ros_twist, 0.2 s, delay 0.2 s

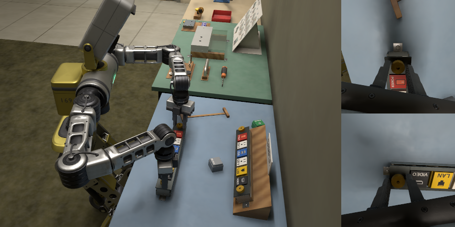R 329 -376 880, 0 0 -100, -10 100 0, 33. L 390 -45 882, 0 0 -100, 91 -41 0, 34. Base. Camera 345 -1169 1747, 0 81 -58, 100 1 1

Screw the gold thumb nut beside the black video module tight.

right_twist: {linear: {x: 0.000, y: 0.000, z: 0.000}, angular: {x: 0.00, y: 0.00, z: -0.08}}
right_gripper: {position: 0.015}
left_twist: {linear: {x: 0.000, y: 0.000, z: 0.000}, angular: {x: 0.00, y: 0.00, z: -0.08}}
left_gripper: {position: 0.015}
cmd_vel: {linear: {x: 0.000, y: 0.000}, angular: {z: 0.00}}
